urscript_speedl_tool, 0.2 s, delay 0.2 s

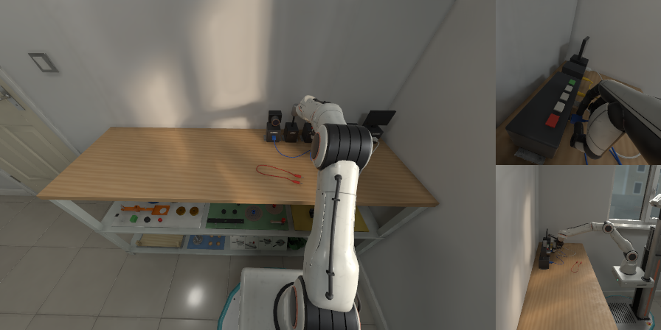R 408 573 766, 6 95 29, 100 -4 -8, 4, tips 22 50 153, 27 86 156, 9 65 89, -15 62 79, -32 59 72. Base. Camera 614, 0 71 71, 100 0 0

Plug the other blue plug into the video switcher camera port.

speedl(in_tool([0.013, -0.015, 0.008, -0.12, -0.01, 0.38]), a=5)
rq_move(255)
set_thumb([0.000, 0.000, 0.000])
set_index([0.000, 0.000, 0.000])
set_middle([0.000, 0.000, 0.000])
set_ring([0.000, 0.000, 0.000])
set_little([0.000, 0.000, 0.000])
set_base([0.000, 0.000, 0.00])
